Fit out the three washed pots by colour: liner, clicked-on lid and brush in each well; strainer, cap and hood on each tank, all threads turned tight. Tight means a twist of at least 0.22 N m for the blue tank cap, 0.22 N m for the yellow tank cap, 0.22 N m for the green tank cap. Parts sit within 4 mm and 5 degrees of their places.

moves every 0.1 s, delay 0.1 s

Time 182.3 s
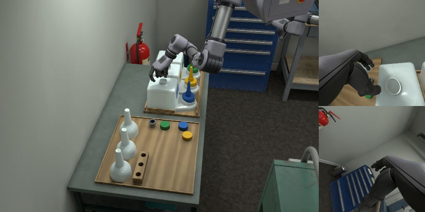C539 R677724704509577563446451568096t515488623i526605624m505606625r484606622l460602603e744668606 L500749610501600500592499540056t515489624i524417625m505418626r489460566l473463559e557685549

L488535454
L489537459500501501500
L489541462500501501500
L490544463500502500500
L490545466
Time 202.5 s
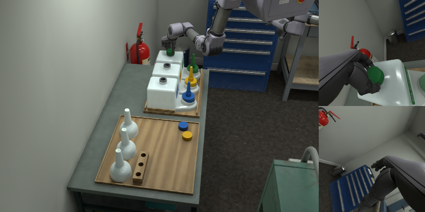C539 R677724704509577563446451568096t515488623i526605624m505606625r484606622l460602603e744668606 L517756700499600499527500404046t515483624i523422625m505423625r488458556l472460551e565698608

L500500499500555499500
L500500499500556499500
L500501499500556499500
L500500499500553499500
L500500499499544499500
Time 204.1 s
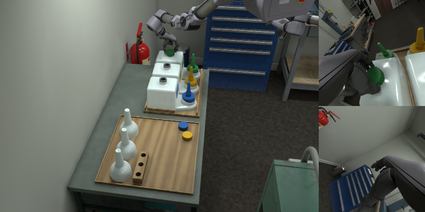C539 R677724704510577563446451568096t515488623i526605624m505606625r484606622l460602603e744669606 L517756700500600500408500462049t515486625i523421625m505422625r488458556l472460551e541677638

L500500500500490500500t500503500i500497500m500497500
L500500499500484500500t500507500i501494500m500493500r500501503l500501502
L500500499500476500500t500505500r500501505l500501504
L500501499500463500500i500498500r500501505l500501505
L500501499501453500500r500501506l500501505
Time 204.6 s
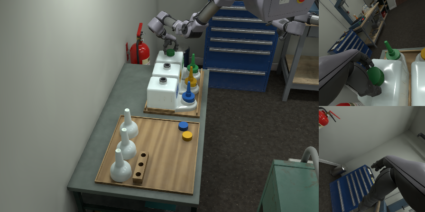C539 R677724704510577563446451568096t515488623i526605624m505606625r484606622l460602603e744669606 L517756700500600499423499437061t515491625i524415625m505416625r488459559l473461554e543684629

L501501499501448500500r500501505l500501504
L501501500501447500500r500501504
L501500501501446500500t500499500
L500500500501446501500r500500501
L501500500500447501500
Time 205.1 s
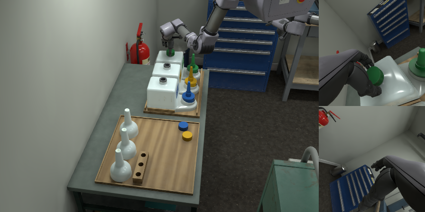C539 R677724704510577563446451568096t515488623i526605624m505606625r484606622l460602603e744669606 L517756699501600500503500400061t515492625i524416625m505415625r489460565l473463559e557696609

L501501501500447501500
L501501501500447501500
L501500501499447501500
L501500501499447501500
L501500502499447502500
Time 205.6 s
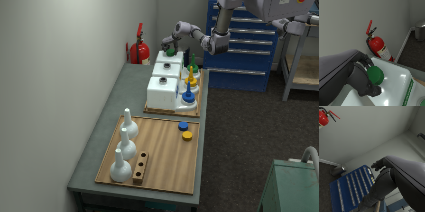C539 R677724703510577563446451568096t515488623i526605624m505606625r484606622l460602603e744669606 L518756699502600500582499443061t515491625i524416625m505415625r489460566l473462559e575698612

L501500502499447502500
L500500502499447501500
L500500501499446500500
L500499501498449500500
L501499501498457500500
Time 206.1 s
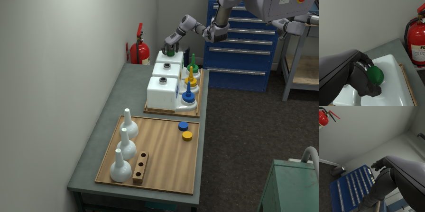C539 R677724704510577563446451568096t515488623i526605624m505606625r484606622l460602603e744669605 L518757699501600502595499532061t515491625i524416625m505415625r489460566l473462559e576691632

L500498501498468501500
L500499499499481500500
L500499500499493500500
L500500499
hold
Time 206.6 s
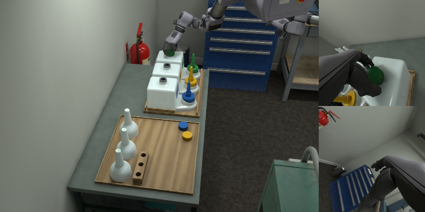C539 R677724704510577563446451568096t515488623i526605624m505606625r484606622l460602603e744669606 L518756699500600500575500566061t515491625i524416625m505415625r489460566l473462559e570681647

Lt500499500i500502500m500502500
Lt500496500i500505500m500505500
Lm500505500
Lt500496500i500505500m500505500
Lt500496500i500505500m500505500
Lt500496500i500501500m500505500
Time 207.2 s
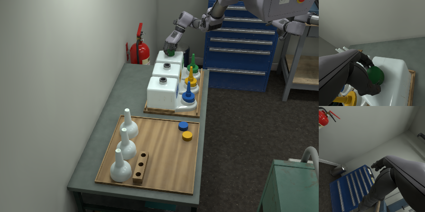C539 R677724704510577563446451568096t515488623i526605624m505606625r484606622l460602603e744669606 L518756699500600500575500566051t515487625i523420625m505421625r489460566l473462559e570681647

Lt500496500i500499500m500502500
Lt501494499i500504499m500503499
Lt502479496i499513498m500511497r500500498l500500498
Lt503465490i498520496m500519494r500500497
L500500500500502500500t503461487i498522495m500520493l500500497
L500500500500511500500t504460487i498523495m500522493r500500497
L500500500500523500500r500500497l500500498
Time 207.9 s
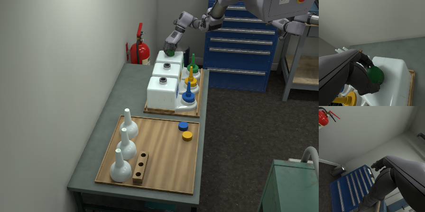C539 R677724704510577563446451568096t515488623i526605624m505606625r484606622l460602603e744669606 L518756699500600500577500564044t514482624i523422625m505424625r489460563l473462556e571681647

L500501500500537500500l500500498
L500501499500548500500t504460486m500521493r500500497l500500498
L501501499500554500500
L501501499501556500500r500499497l500499498
L500501499501556500500
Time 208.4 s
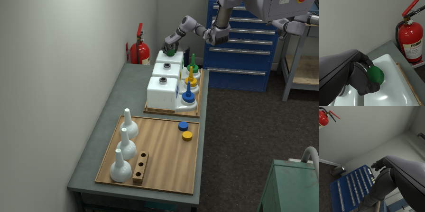C539 R677724704510577563446451568096t515488623i526605624m505606625r484606622l460602603e744669606 L518756700500600499600500495044t514482624i523423625m505424625r489460558l473462554e577693628

L500501499500555500500
L500501499500555500500r500499499l500499499
L500501499500555499500
L500501499501555499500
L500501499501554499500r500499499l500499499
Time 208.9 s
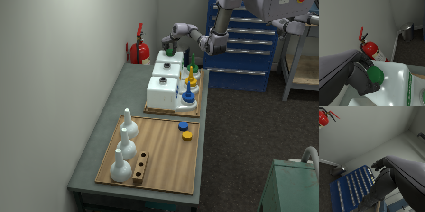C539 R677724704509577563446451568096t515488623i526605624m505606625r484606622l460602603e744669606 L517757699500600499552499415044t514482624i523423625m505424625r488458556l472461552e572698611

L500501499500555499500
L500501499500556499500
L500501499500556499500
L500501499500554499500
L500501500499554499500
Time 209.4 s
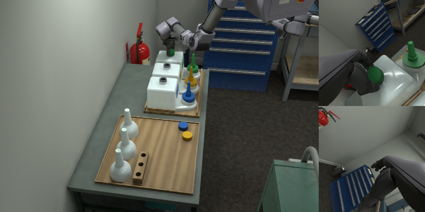C539 R677724704509577563446451568096t515488623i526605624m505606625r484606622l460602603e744669606 L517757700499600500460500408044t514482624i523423625m505424625r488457555l472460551e552694612

L500501500499553499500
L500500499499544499500
L500500499500534499500
L500500499499519500500
L500500499499507500500
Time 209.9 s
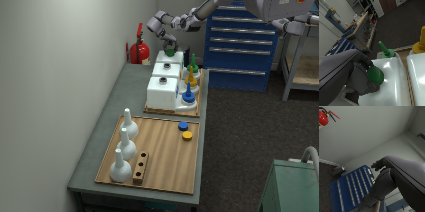C539 R677724704510577563446451568096t515488623i526605624m505606625r484606622l460602603e744669605 L517757700500600501408500461044t514482624i523423625m505424625r488457555l472460551e541679636

hold
Lt506460486
Lt505469492i499517497m500516495
L500499500t501489499i500506500m500506499
Lt499500500i500499500m500499500
L500499500500498500500t499500500
L500499500500496500500t500500499i500499500m500499500
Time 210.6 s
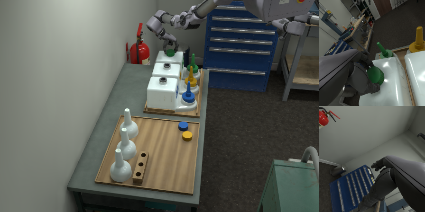C539 R677724704510577563446451568096t515488623i526605624m505606625r484606622l460602603e744669606 L517757700500600500407500464047t514485625i523422626m505423626r488457555l472460551e541676639

L500499500500493500500i500499500
L500500500500490500500t501502500i500497500m500497500
L500500500500483500500t501506500i501494500m500494500r500501503l500501502
L500500499500475500500t501509500i501492500m500492500r500501505l501502505
L500501499500464500500t501505500i500495500m500495500r500501506l501502506
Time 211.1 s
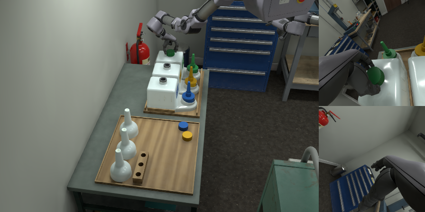C539 R677724704510577563446451568096t515488623i526605624m505606625r484606622l460602603e744669606 L517756700500600499414500449054t514488624i524418626m505419626r488458556l472460551e542681632

L500501499500454500500t501501500i500499500m500499500r500501506l500501505
L501501499501448500500r500501505l500500504
L501501499501446500500i500502500r500501504
L501501500501447501500
L501500501500448501500
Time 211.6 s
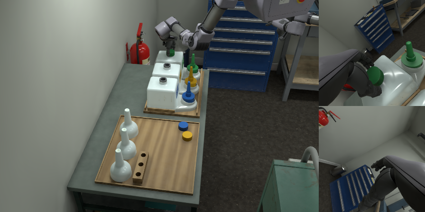C539 R677724703510577563446451568096t515488623i526605624m505606625r484606622l460602603e744669606 L517757699501600499476499403062t515492624i524414626m505415626r489460565l473462559e553694611

L501500500500447501500
L501500500500447501500
L501501501500447501500
L501501502500448501500
L501500502499448501500
